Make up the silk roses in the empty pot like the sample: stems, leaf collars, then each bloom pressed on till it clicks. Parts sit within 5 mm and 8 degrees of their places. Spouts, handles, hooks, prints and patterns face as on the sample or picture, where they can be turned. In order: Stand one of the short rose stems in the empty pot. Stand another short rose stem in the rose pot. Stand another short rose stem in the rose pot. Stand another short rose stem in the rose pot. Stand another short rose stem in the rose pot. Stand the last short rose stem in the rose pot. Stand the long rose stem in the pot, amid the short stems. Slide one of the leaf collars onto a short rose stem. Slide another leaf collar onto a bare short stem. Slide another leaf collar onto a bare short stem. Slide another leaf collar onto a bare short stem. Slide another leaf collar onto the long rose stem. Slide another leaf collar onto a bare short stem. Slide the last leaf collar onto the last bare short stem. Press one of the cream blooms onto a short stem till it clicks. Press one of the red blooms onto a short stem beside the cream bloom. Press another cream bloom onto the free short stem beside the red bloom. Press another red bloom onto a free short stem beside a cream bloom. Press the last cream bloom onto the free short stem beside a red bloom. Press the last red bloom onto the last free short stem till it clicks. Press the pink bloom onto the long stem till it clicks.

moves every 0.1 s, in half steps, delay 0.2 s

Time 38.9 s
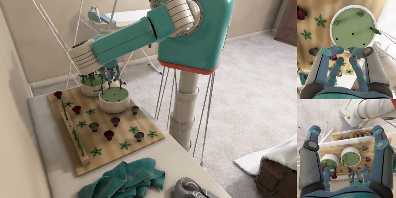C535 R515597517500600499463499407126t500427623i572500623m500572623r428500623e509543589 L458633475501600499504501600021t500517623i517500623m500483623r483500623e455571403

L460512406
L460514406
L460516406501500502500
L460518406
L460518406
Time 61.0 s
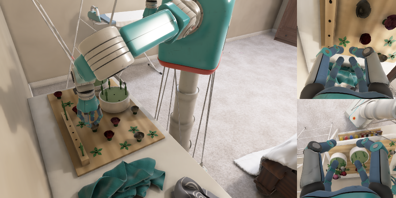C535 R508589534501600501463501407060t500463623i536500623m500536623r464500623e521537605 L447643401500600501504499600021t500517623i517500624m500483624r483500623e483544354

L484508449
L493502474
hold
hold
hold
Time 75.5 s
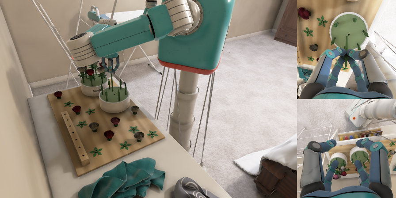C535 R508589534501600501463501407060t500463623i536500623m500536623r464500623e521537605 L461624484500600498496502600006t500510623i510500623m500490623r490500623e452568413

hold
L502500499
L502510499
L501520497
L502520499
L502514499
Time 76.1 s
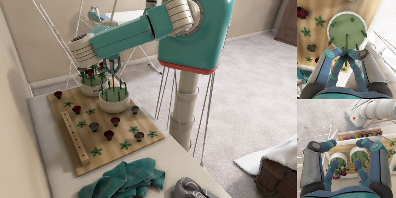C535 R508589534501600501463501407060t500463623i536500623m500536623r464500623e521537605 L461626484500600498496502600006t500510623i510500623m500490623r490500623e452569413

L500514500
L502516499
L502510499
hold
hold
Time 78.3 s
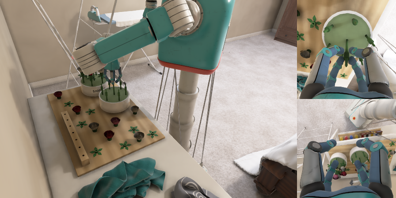C535 R508589534501600501463501407060t500463623i536500623m500536623r464500623e521537605 L461639484500600498496502600019t500517624i516500623m500484624r484500623e455575413

L503488501
L503476501
L500464500
L497456499
L489452492500506500500
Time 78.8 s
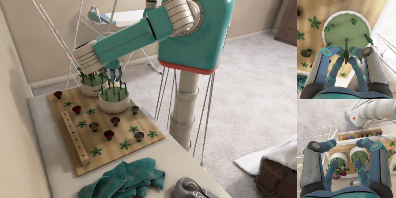C535 R508589534501600501463501407060t500463623i536500623m500536623r464500623e521537605 L461636484500600498496502600021t500517624i517500623m500483624r483500623e454574413

L473456483500514500500t500503500i503500500m500497500r497500500
L450482470500522500500
L432514459500530500500r497500500
L429536457502534499500
L436550462502534499500
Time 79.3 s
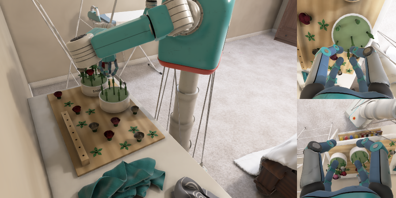C535 R508589534501600501463501407060t500463623i536500623m500536623r464500623e521537605 L453628480500600498509502600026t500520624i519500623m500481624r481500623e452567407

L443560467502536499500
L451564472503536501500
L459570474501536502500
L465578478501536502500
L473582483502534499500
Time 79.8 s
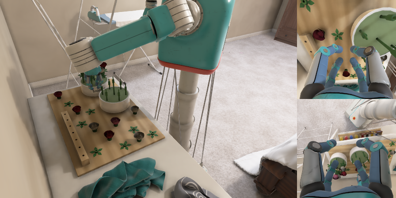C535 R508589534501600501463501407060t500463623i536500623m500536623r464500623e521537605 L436644471500600500541500591027t500520624i520500623m500480624r480500623e454570403

L482582487502530499500
L490566494501520502500
L498546496501512502500
L500522500501506502500
hold
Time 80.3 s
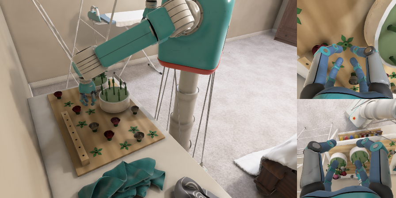C535 R508589534501600501463501407060t500463623i536500623m500536623r464500623e521537605 L431665467500600500563499578027t500520624i520500623m500480624r480500623e457579408

L502498499
hold
L502498499
L502510499
L502524499
L502530499
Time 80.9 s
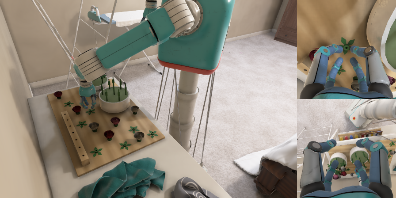C535 R508589534501600501463501407060t500463623i536500623m500536623r464500623e521537605 L430667467500600501564500577027t500520624i520500623m500480624r480500623e458580409

L502530499
L503522501
L502514499
hold
Lm500500499
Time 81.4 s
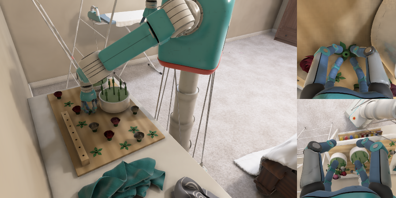C535 R508589534501600501463501407060t500463623i536500623m500536623r464500623e521537605 L431675467500600501564500577027t500520624i520500623m500480624r480500623e460584412

Lt500495500i496500500m500506499r504500500
Li495500500r505500500
Lt500494500i495500500m500501500
Lt500495500i495500500m500498500r505500500
Lt500495500i495500500r505500500
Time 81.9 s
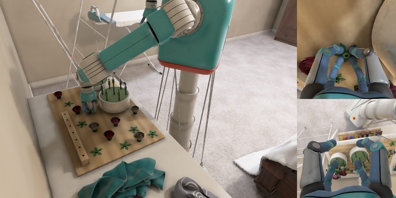C535 R508589534501600501463501407060t500463623i536500623m500536623r464500623e521537605 L430675467500600501564499577018t500515623i516500623m500483623r484500623e460584412

Lt500501500i495500500r505500500
Lt500501500i499500500r505500500
Lt500496498i495500498m500506498r504500498
Lt500491496i489500494m500512495r510500494
Lt500488494i483500490m500517492r515500490
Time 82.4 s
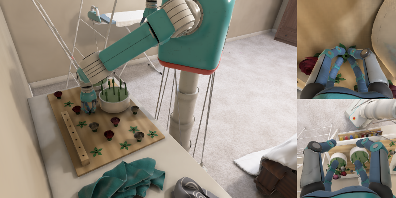C535 R508589534501600501463501407060t500463623i536500623m500536623r464500623e521537605 L431675467500600501564500577017t500512623i513500624m500481623r488500624e460584412

Li483500490r516500490
L502494499m500511494
L502484499i485500491
L500460500i484500491
L502436504
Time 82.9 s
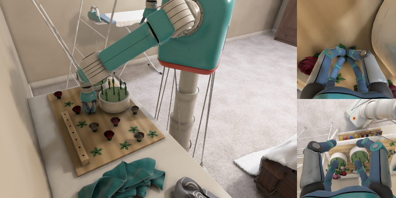C535 R508589534501600501463501407060t500463623i536500623m500536623r464500623e521537605 L431674467500600501564500577010t500510622i512500623m500487621r489500622e459583411

L506414506
L509400509
L513396516
L519400526
L528406539
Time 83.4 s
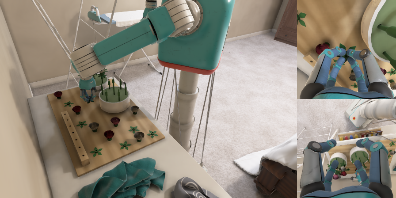C535 R508589534501600501463501407060t500463623i536500623m500536623r464500623e521537605 L432652469500600501564500577010t500510622i512500623m500487621r489500622e455572405

L539420552
L549440565
L556462574
L558488578
L555506573
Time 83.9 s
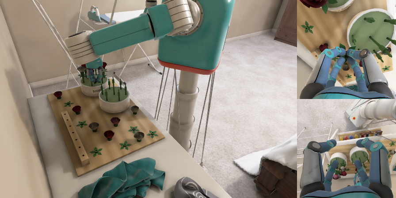C535 R508589534501600501463501407060t500463623i536500623m500536623r464500623e521537605 L443633485500600501564500577010t500510622i512500623m500487621r489500622e451565413

L541514555
L529512537
L517508518
hold
L502498499
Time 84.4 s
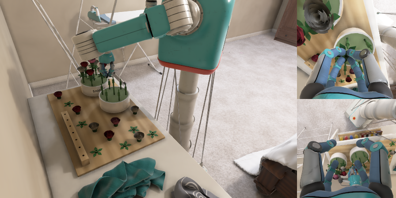C535 R508589534501600501463501407060t500463623i536500623m500536623r464500623e521537605 L453636498500600500564500577010t500510622i512500623m500487621r489500622e452569426

hold
L502498499t500490494i484501491m499511494r515501491
L502506499503500501500
L504514498
L504516498503500501500
L501512502
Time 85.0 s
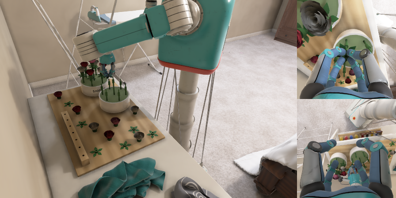C535 R508589534501600501463501407060t500463623i536500623m500536623r464500623e521537605 L453638498500600501564499577010t500510622i512500623m500487621r489500622e453570425

L500512500i485501491m499511494r515501491
L502512499i485501491m499511494r515501491
Li485501491m499511494r515501492
Li484501491m499511494r515501492
Li484501491m499511494r515501492
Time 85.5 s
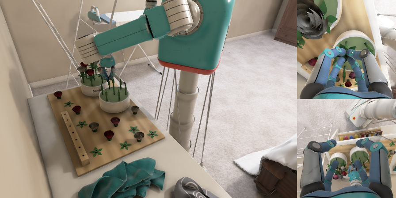C535 R508589534501600501463501407060t500463623i536500623m500536623r464500623e521537605 L453642498499600502564499577010t500510622i512500623m500487621r489500622e453572425

Li484501491m499511494r515501491
L502500499i485501491m499511494r515501491
L502506499i485501491m499511494r515501491
L503512501i484501491m499511494r515501492
L501514502i484501491m498511494r515501492
L500512500t500492496i488501494m499508496r511501494
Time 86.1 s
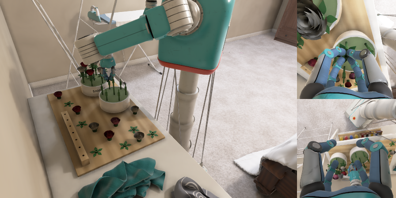C535 R508589534501600501463501407060t500463623i536500623m500536623r464500623e521537605 L453643498499600502564498577010t500510622i512500622m500486621r489500622e454573426

L502506499t500497499i496500498m500503499r504500498
Lt500501500i501500500m500499500r499500500
Lt500502500i502500500m500498500r498500500
Lt500503500i503500500m500497500r497500500
Lt500504500i504500500m500496500r496500500
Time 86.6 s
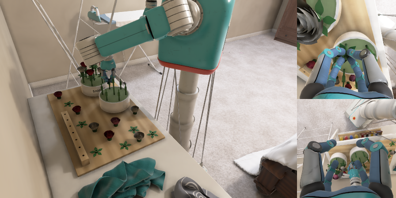C535 R508589534501600501463501407060t500463623i536500623m500536623r464500623e521537605 L453645498499600502564499577012t500511623i513500623m500485622r488500623e454574426

Lt500507500i506500500m500494501r493500500
Li507500500m500496501r492500500
Lt500505500i507500500m500499501r492500501
Li503500500m500500501
Li500500501r498500501
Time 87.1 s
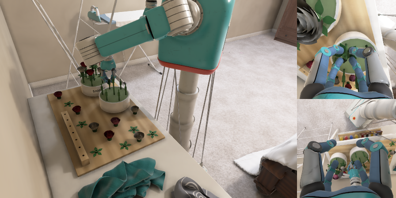C535 R508589534501600501463501407060t500463623i536500623m500536623r464500623e521537605 L453645498499600502564499577025t500518623i519500623m500480622r481500622e454574426

L502490499t500499500i499500500
L501480497t500495498i493500497m500506497r507500497
L497460495500506500500t500490496i487500494m500513494r514500494
L493444488500516500500t500490495i485500493m500515492r516500492
L487444468500524500500t500503502i504500502m500496502r497500502
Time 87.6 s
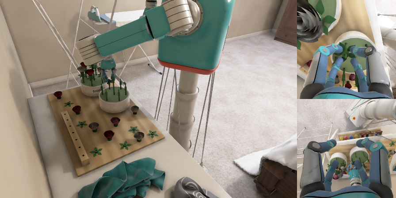C535 R508589534501600501463501407060t500463623i536500623m500536623r464500623e521537605 L453644498499600502564499577024t500518622i520500622m500481622r479500623e454573426

L476454447500528500500t500502502i502500502m500498502r498500502
L468476433498532501500t500507504i509500505m500491505r492500505
L467500427498534501500m500495503
L468516429498534501500
L468524433500534500500r498500501
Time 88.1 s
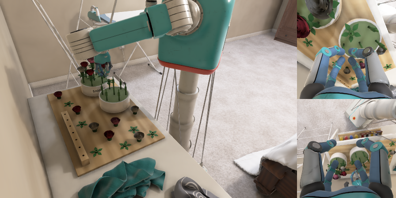C535 R508589534501600501463501407060t500463623i536500623m500536623r464500623e521537605 L447633486499600502581500558017t500516622i516500622m500485621r485500621e450563411

L471528438500534500500
L474532439497534499500
L473534442498534501500
L474536444500536500500
L474540444500536500500
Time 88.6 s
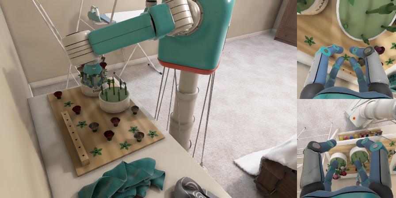C535 R508589534501600501463501407060t500463623i536500623m500536623r464500623e521537605 L438640468500600501596500529022t500518623i518500623m500482623r482500623e453563399

L474542444498534501500
L473548442498534501500
L474552444500534500500
L474556444500532500500
L476558447500528500500
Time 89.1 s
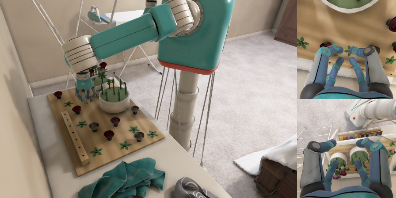C535 R508589534501600501463501407060t500463623i536500623m500536623r464500623e521537605 L431653452500600501600500497022t500518623i518500623m500482623r482500623e456565392

L484550461500522500500
L489536476500514500500
L494518489
L501504497498502501500
hold
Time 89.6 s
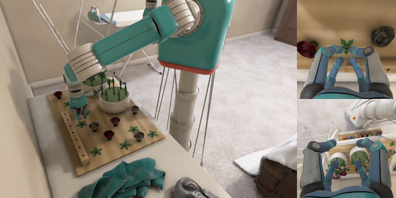C535 R508589534501600501463501407060t500463623i536500623m500536623r464500623e521537605 L425667442501600501597500477022t500518623i518500623m500482623r482500623e458571392

hold
L502510499
L502524499501500502500
L503532501
L501530502
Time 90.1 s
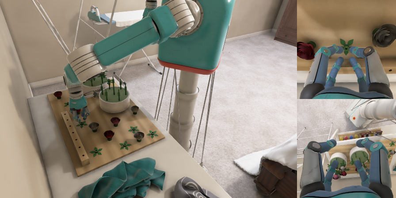C535 R508589534501600501463501407060t500463623i536500623m500536623r464500623e521537605 L426669442500600500597500476022t500518623i518500623m500482623r482500623e458572393

L502522499
L502514499
L502506499
hold
Lt500496500i497500500m500504500r503500500
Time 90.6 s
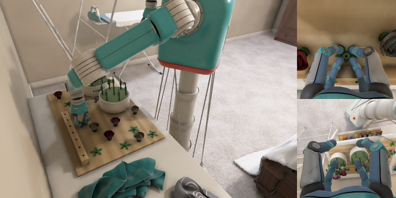C535 R508589534501600501463501407060t500463623i536500623m500536623r464500623e521537605 L425676442500600500597500476022t500518623i518500623m500482623r482500623e459576396

Li496500500r504500500
Lt500496500i496500500m500505500r504500500
Lt500496500i496500500m500505500r505500500
Lt500496500i496500500m500499500r505500500
Lt500496500i496500500r499500500
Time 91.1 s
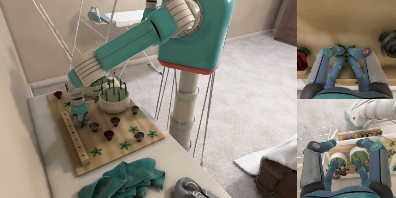C535 R508589534501600501463501407060t500463623i536500623m500536623r464500623e521537605 L425676442499600500597501476013t500513623i514500623m500486623r486500623e459576396

Lt500501500i495500500
Lt500498499i497500498m500506498r504500498
Lt500494496i492500495m500512495r513500494
Lt500489494i488500492m500517491r519500490
Lt500489494i486500491m500516491r518500490
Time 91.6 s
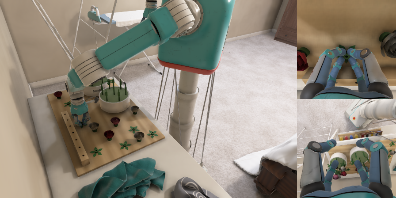C535 R508589534501600501463501407060t500463623i536500623m500536623r464500623e521537605 L426676442500600500597501476011t500511623i511500623m500487623r487500623e459576396

L502492499i486500492r517500491
L501484502
L503466510
L510448519
L519434535
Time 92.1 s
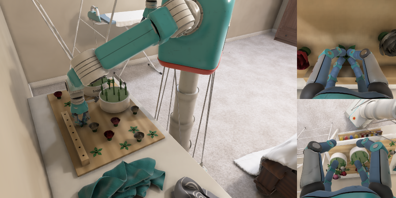C535 R508589534501600501463501407060t500463623i536500623m500536623r464500623e521537605 L426672443500600500597500476009t500510622i511500622m500487622r488500623e459574395

L525428550
L527428558
L531430561
L533432566
L534436568
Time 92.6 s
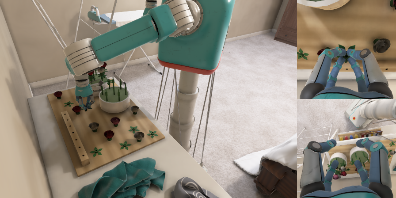C535 R508589534501600501463501407060t500463623i536500623m500536623r464500623e521537605 L432654456499600500597501476009t500510622i511500622m500487622r488500623e455565396

L534440571
L535442572
L535452570i487501493m499516492r517501491
L533462566i487501493m499516492r517501491
L527478554i487501493m499516492r517501491
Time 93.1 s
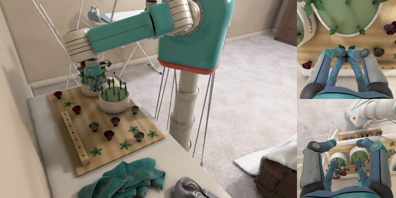C535 R508589534501600501463501407060t500463623i536500623m500536623r464500623e521537605 L441639476499600500597501476009t500510622i511500622m500487622r488500623e451561407

L519492540i487501493m498516492r517501491
L510498518i487501492m498516491r517501490
L505498504i487501493m498516491r517501490
Li487501493m498516491r517501490
Li487501493m498516491r517501491
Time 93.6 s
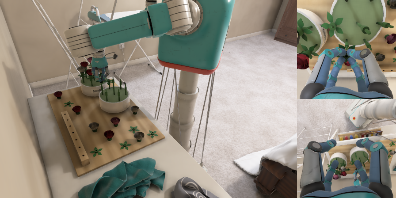C535 R508589534501600501463501407060t500463623i536500623m500536623r464500623e521537605 L446636484500600500597500476009t500511622i511500622m500488623r488500623e450562414

L502500499i487501493m498516491r517501491
L501506497i487501493m498516491r517501491
L501514497498500501500i487501493m498516491r517501491
L501516497t499490495i487501493m498516491r517501490
L502514499498500501500t499490495i487501493m498516491r517501490
L502512499t499490495i487501493m498516491r517501490
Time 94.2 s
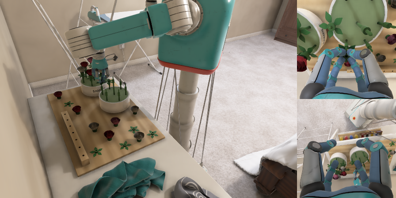C535 R508589534501600501463501407060t500463623i536500623m500536623r464500623e521537605 L445639484499600499597501476009t500511622i511500622m500488623r488500623e450563415

L502512499i487502493m498516491r517502490
Li487502493m498516491r517502490
Li487502493m498516491r517502490
Lt499490494i487502493m498516491r517502490
Lt499490494i487502493m498516491r517502490
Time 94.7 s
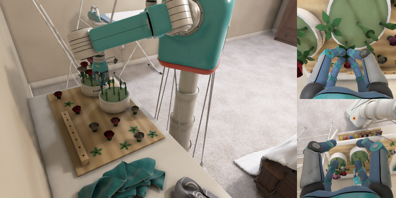C535 R508589534501600501463501407060t500463623i536500623m500536623r464500623e521537605 L446642484499600499597501476009t500511623i511500622m500488623r488500623e450565416

L502498499t499490494i487502493m498516491r517502490
L502506499i487502493m498516491r517502490
L502514499i487502493m498516490r517502490
L503514501i487502493m498516490r517502490
L503512501t499492496i490501495m498512493r513501493
Lt500497499i497501499m499504499r505501498
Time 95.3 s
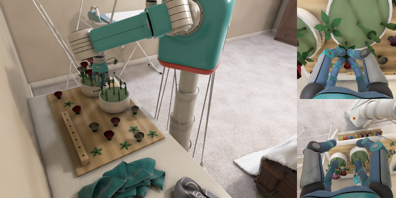C535 R508589534501600501463501407060t500463623i536500623m500536623r464500623e521537605 L445644484499600499597501476009t500511622i511500622m500488623r488500623e451566416

L502500499t500501500i501500500m500499500r499500500
Lt500502500i502500500m500498500r498500500
Lt500503500i503500500m500497500r497500500
Lt500504500i504500500m500496500r496500500
Lt500508500i506500500m500493500r493500500
Lt500509500i506500500m500492500r493500500
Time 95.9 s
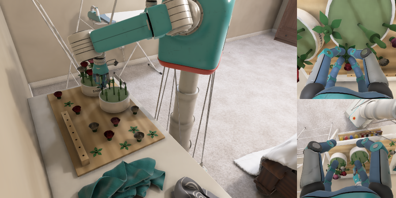C535 R508589534501600501463501407060t500463623i536500623m500536623r464500623e521537605 L446645484499600499597501476014t500513623i513500623m500485623r485500623e451566416

Lt500508500i506500500r493500500
Li505500501m500494501
Lt500501501i503500501m500498501r498500501
L502490499t500496499i495500498m500505498r506500498
L501480497t500491497i488500495m500513495r512500495
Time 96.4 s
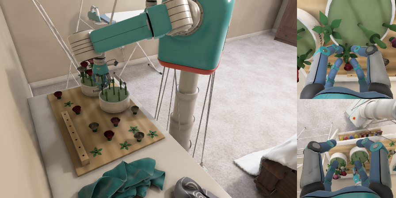C535 R508589534501600501463501407060t500463623i536500623m500536623r464500623e521537605 L446646484499600499597501476033t500523623i520500622m500477623r478500622e451567416

L504460495t500489495i484500493m500517493r517500493
L514442488500502500500t500491496
L530438468500504500500t500505503i509500504m500493504r492500504
L549446448i513500506
L561470433500504500500
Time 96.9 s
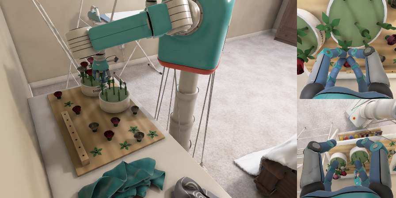C535 R508589534501600501463501407060t500463623i536500623m500536623r464500623e521537605 L447636482499600499597501475007t500512618i507500617m500491617r493500617e450560411

L567494425500506500500
L570514423500506500500
L568526424500504500500
L566534428501504497500
L562540430501506497500
